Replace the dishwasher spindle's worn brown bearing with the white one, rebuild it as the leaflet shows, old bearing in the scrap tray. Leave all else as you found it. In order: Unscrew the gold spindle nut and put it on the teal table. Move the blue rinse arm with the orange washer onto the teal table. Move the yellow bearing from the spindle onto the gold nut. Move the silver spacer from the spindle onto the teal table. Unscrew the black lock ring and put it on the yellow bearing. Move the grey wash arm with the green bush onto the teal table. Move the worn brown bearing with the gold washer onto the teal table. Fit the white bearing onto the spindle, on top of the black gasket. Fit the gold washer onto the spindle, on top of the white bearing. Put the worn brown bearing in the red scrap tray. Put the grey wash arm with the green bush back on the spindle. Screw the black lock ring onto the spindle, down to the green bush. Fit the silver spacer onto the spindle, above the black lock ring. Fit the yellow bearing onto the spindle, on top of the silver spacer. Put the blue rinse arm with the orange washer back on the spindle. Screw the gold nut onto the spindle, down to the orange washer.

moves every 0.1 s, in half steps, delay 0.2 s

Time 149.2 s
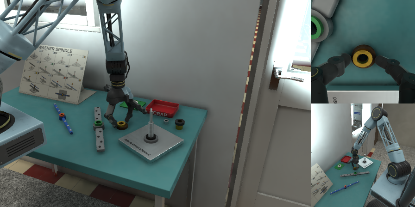C527 R460659517502600502572498569046t500464676i530624657m500534678r470623658e455490456

R500502500
Rr500502498
hold
Rt500501500m500501500r500503497
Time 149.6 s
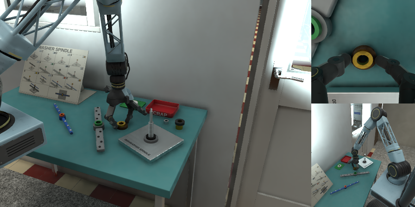C527 R460660517502600502572497569046t500464676i530624657m500534678r470622659e455491457

Rt500505500
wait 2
Rt500501500
Rt500502499i500499501m500495499r500502498
Rt500504499i500494505m500492499r500499500
Ri500493506r500498502
Rt500504499i500492506r500498502
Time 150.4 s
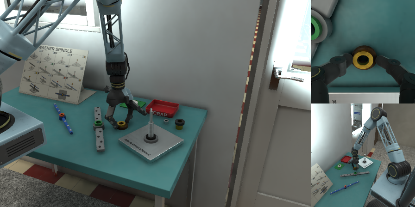C527 R460660517502600502572497569044t500468676i530624657m500535678r470621660e455491457

Rt500505499i500492506m500494499r500499501
R500500500i500493505m500494499
Ri500494504m500494499r500498501
R500500500t500504499i500495503m500494499
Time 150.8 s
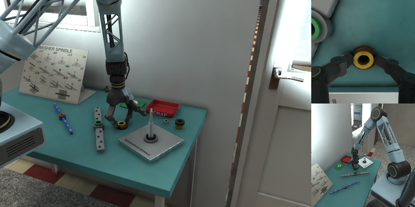C527 R460659517502600502572497569039t500470675i530616664m500532677r470617663e455490457

Rt500505499i500496503m500493499r500499501
R500500500t500506499i500495503m500492499r500494504
R500498500i500493504m500491498r500492505
R500496500t500507498i500493504m500489497r500494504
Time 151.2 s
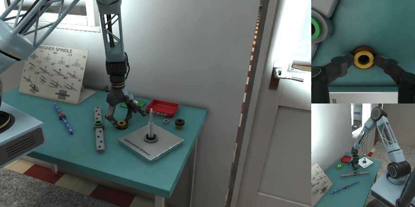C527 R460659517502600502572497569036t500471675i530609668m500530677r470615665e455490457

Rt500507498i500492504m500488497r500493504
R500496500i500493504r500492505
R501494498i500494503
R500494500i500496502r500493503
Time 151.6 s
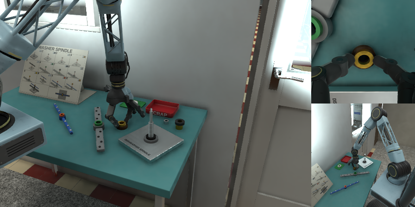C527 R460659517502600502572497569034t500472675i530602673m500529677r470608670e455490457

R497496503
R494498508
R490498513i500499500r500496502
R489498515
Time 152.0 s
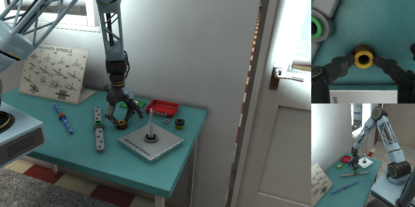C527 R460658517502600502572497569034t500472675i530596676m500529677r470598675e454490456

R490500513
R493500510e503504503
R498504506
R499508502
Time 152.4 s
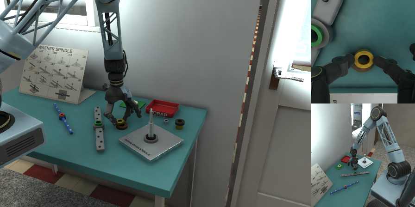C527 R458658520502600502572497569034t500472675i530595676m500529677r470595676e453490458

hold
R500504500
hold
R500500500
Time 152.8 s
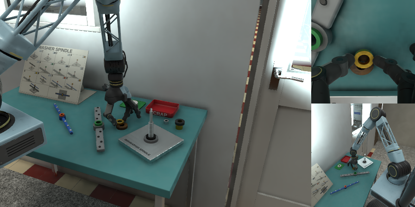C527 R458659520502600502572497569034t500472675i530595676m500529677r470594677e454491459

hold
Rt500504499m500494498
Rt500499500m500499500
Rm500501500
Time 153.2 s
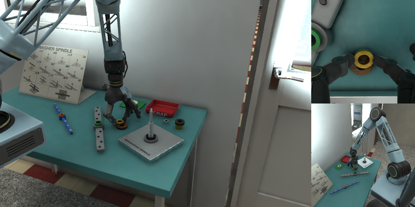C527 R458659520502600502572497569034t500472675i530595676m500529677r470594677e454491459

Rt500499500
Rt500499500m500501500
Rt500499500m500501500
Rt500494500i500502499m500505500r500502499
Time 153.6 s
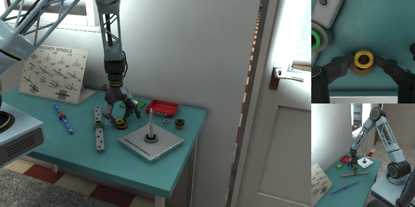C527 R458659520502600502572497569037t500470675i530595676m500530678r470594677e454491459

Rt500490500i500514493m500509500r500516492
R500494500t500488500i500520489m500510500r500517491
R500484500499500502500m500506500r500516490
R500464500499498502500i500515489r500513491
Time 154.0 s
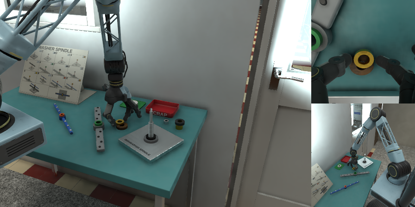C527 R458659520502600502572497569049t500464675i530602673m500536678r470603673e454491459

R501444503500496500500i500512491r500513490
R504434515500482500500r500511491
R507436534500462500500i500505496e511492459
R514448558499440502500r500504496
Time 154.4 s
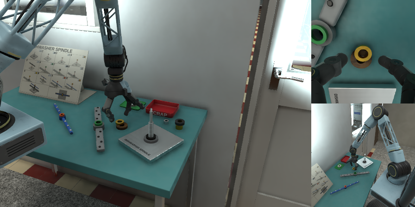C527 R458651521502600502571498571059t500458675i530622660m500540678r470621661e453487455

R518462580499422502500r500505496
R519476593497410501500i500502498
R520490596500406500500e561572520
R520500591500406500500r500501499e561578526
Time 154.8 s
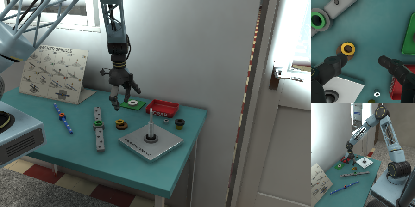C527 R461640533500600502533498594060t500457675i530623659m500540678r470623659e457489449

R521506587500410500500e554580532
R521510589500412500500e545580541
R519518593501412498500e538586549
R520522591503418499500
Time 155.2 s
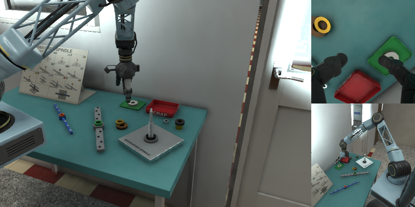C527 R465640552499600501468499595060t500457675i530623659m500540678r470625657e469504454

R517526581501436498500
R514524565501458498500
R508520543501480498500
R505512524
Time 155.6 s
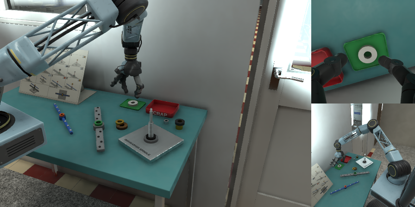C527 R469645569499600500425499566060t500457675i530623659m500540678r470625657e475521465

R502504510
hold
hold
R500508500
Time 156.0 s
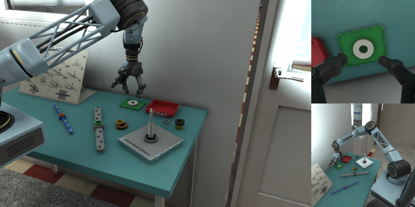C527 R470647574499600500422499562060t500457675i530623659m500540678r470625657e475526470

R500518500
R500534500e508522506
R500546500e509528508
R500550500e509530510
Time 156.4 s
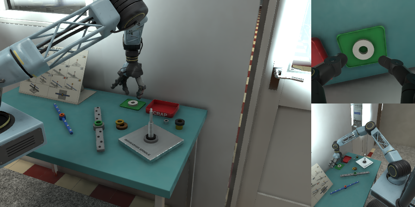C527 R470649574499600500422499563060t500457675i530623659m500540678r470625657e475527470

R497544501
R498532499
R500522500
R500510500
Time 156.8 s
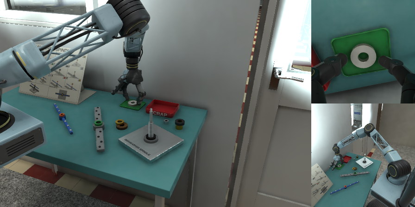C527 R469659574499600500422499563060t500457675i530623659m500540678r470625657e477533473

hold
Rt500499501
Rm500501501
Rm500502501
Rt500503500i500502498m500497500
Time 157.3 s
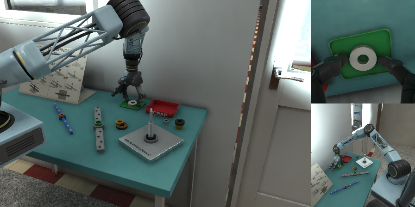C527 R469660574500600500422499563060t500457676i530623659m500540678r470625657e477534473

Rt500505500m500495500
hold
Rt500505500m500495500
Rt500505500m500495500
Rt500505500m500495500
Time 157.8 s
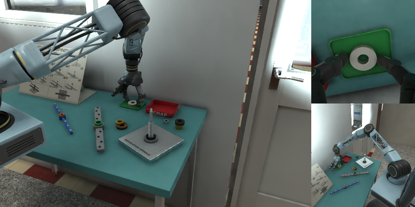C527 R470660574500600500422500563055t500459676i530622659m500537678r470625657e477534473

Rt500505500m500495500
Rt500502500m500498500
Rt500505499i500500499m500493498r500496503
Rt500509498i500496503m500487497r500493506
Rt500510498i500493506m500485496r500493506
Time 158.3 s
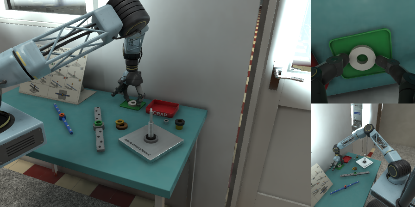C527 R469660574500600500422500563050t500461676i530622659m500534678r470625657e477534474

Rt500511498i500493505r500492506
R498502499i500495504m500486497r500492506
R498500499i500495503r500492506
R499498497i500494504r500492505
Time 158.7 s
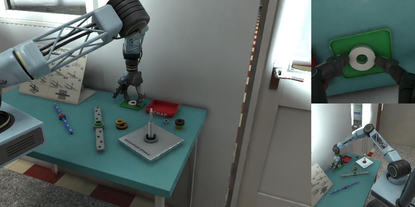C527 R470660574500600500422500563047t500461676i530613667m500532678r470616664e477534474

R501496498r500492505
R501492498i500495503m500485496r500492505
R500488500r500492505
R500484500r500492504
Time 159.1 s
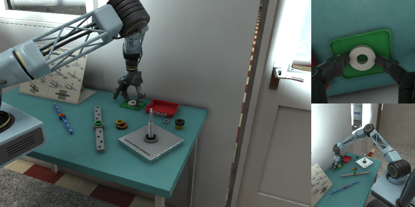C527 R469660574499600500422499563047t500462676i530607671m500532678r470607670e477533473

R500478500i500497501r500495502
R500476500
R500476500i500497502r500496501
R499482502i500495502
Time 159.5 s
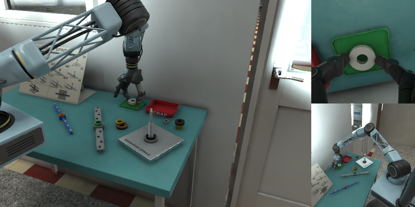C527 R469656573499600500422499563047t500462676i530602673m500532678r470598675e476531472

hold
Ri500498501
Ri500497501
hold
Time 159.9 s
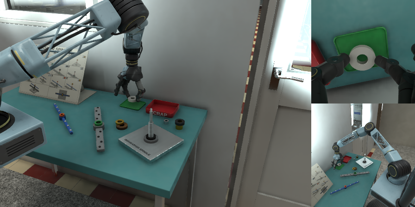C527 R469653574499600500422499563047t500462676i530597675m500532678r470594676e476529472

R501498498
R502492490e506498487
R507482479
R513470460500506500500
R519458441500514500500
R522448422500522500500
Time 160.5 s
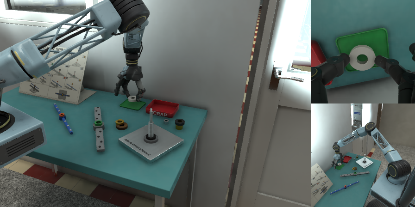C527 R470652572499600500422499563047t500462676i530594676m500532678r470594676e477528469

R527444411500526500500e501436416
R527444405499530502500
R528446403499532502500
R530448404499536502500
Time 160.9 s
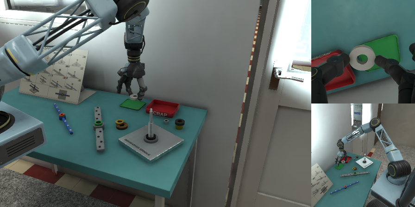C527 R474642558500600501431499573047t500462676i530594676m500532678r470594676e477516456

R531450402497536501500e480438415
R532452400497538501500e477442416
R530452400499538502500e470442418
R529454401499538502500e465444420
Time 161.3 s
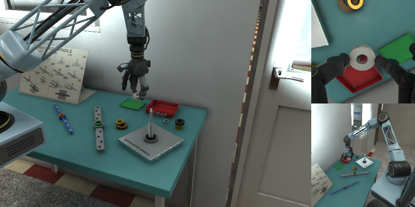C527 R479633541500600502448499585047t500462676i530594676m500532678r470594676e473503438

R530456400497536501500e461448423
R532458400497536501500e458450425
R532458399499534502500e455452427
R530462400499530502500e454458430
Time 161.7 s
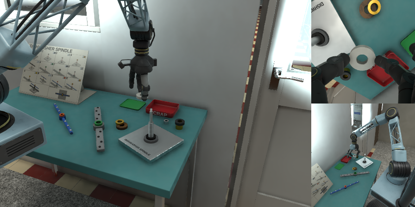C527 R486622518500600501475499597047t500462676i530594676m500532678r470594676e466491421

R529468401497526501500e457464434
R527476411498520499500
R523484425498514499500
R516496446
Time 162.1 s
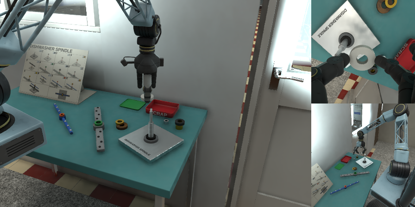C527 R492615497500600502496498600047t500462676i530594676m500532678r470594676e456482407

R510508467
R504518485
R502520494
R500514500
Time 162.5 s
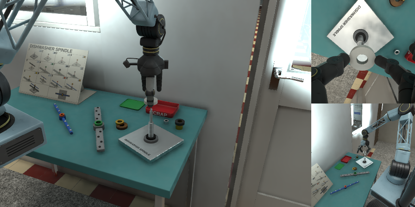C527 R496613485500600501503499600047t500462676i530594676m500532678r470594676e452479400

hold
hold
R500498500
hold
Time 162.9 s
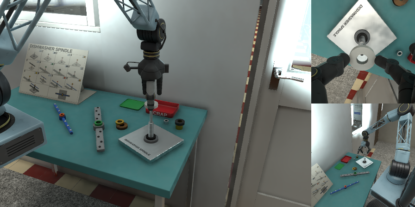C527 R496616485500600501503499600047t500462676i530594676m500532678r470594676e453480400

R500504500
R500514500
R500526500
R500536500e523520501
R500544500e527524503
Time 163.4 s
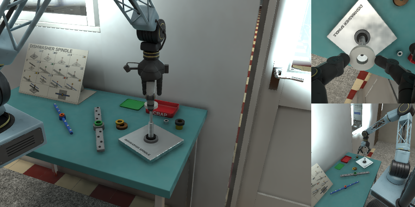C527 R496617485500600501503499600047t500462676i530594676m500532678r470594676e454480400

R500548500e527522509
R498548499
R498548499
R498542499
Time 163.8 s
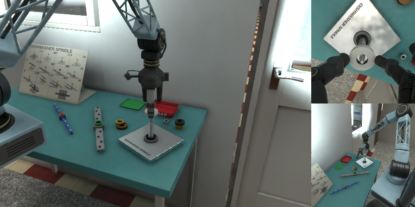C527 R496626485500600501503499600047t500462676i530594676m500532678r470594676e459485402

R500532500
R500526500
R500524500
R500532500
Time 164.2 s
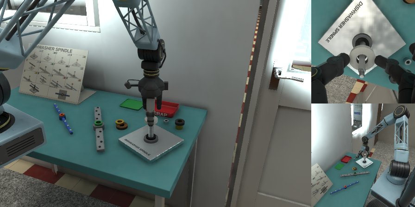C527 R496634485500600501503499600047t500462676i530594676m500532678r470594676e463488405

R498540499
R497548501e527528509
R500548500e528530510
R500542500e523524512
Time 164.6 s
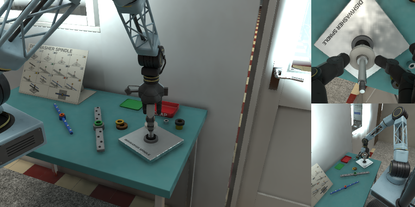C527 R496641485500600501503499600047t500462676i530594676m500532678r470594676e466491407

R500530500e514516513
R499520502e508510508
R500508500e503504503
Re499500502
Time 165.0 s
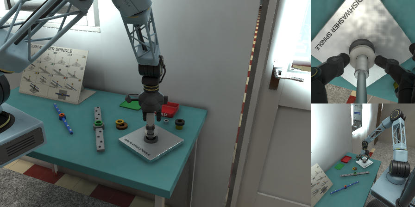C527 R496650485500600501503499600047t500462676i530594676m500532678r470594676e471496409

hold
hold
Rt500505499m500492498
Rt500499500m500499500
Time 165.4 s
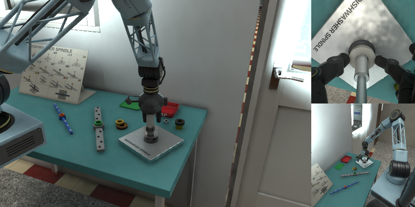C527 R496651485500600501503499600047t500462676i530594676m500532678r470594676e471497410

Rm500501500
R500498500
R500488500502500501500t500499500m500501500
R500472500i500502499m500501500r500502499
R500448500t500495500i500506497m500506500r500506498
R500424500t500495500i500516491m500507500r500517491
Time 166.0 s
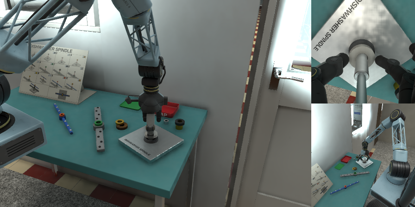C527 R496649485500600501503499600050t500460676i530594676m500534678r470594676e471496409

R500402500t500496500i500517491r500520489
R501392498t500499500i500516490r500519488e448452465
R500394500i500514490m500502500r500514490e450456465
R497402501499502502500i500512491r500509492e453462473
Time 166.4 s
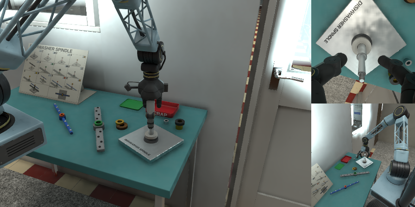C527 R496633485501600502502498600061t500456676i530610668m500540678r470612667e463488405

R489420511499508502500i500509493r500506495
R477440523499514502500
R461464540500522500500i500501499r500502498
R445482553500528500500i500501499
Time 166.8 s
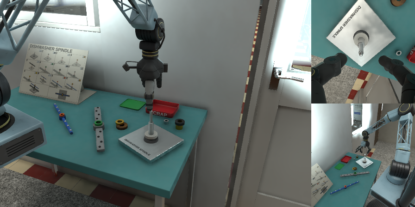C527 R495614486500600502506498600062t500456676i530624658m500541678r470624658e453480400

R435502559500534500500i500502498e481482555
R435518559501538503500
R441530557502540501500
R444536554502540501500i500503497
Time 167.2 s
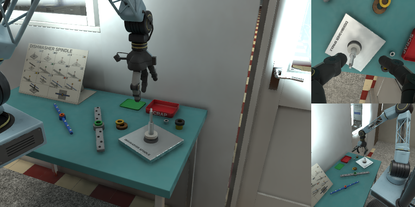C527 R485611495501600502523498597062t500456676i530623659m500541678r470624657e447474408

R446542551500538500500
R450548546500538500500
R452556545500538500500e508514569
R453562545503538499500e510518569
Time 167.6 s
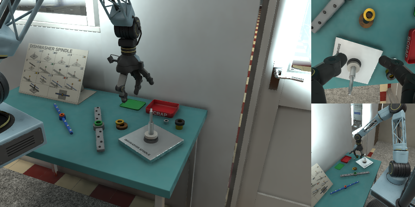C527 R473620507501600501553498585062t500456676i530622659m500541678r470624657e445474422

R456572542503538499500
R457576538501536498500
R465574531500528500500
R475564522501518498500
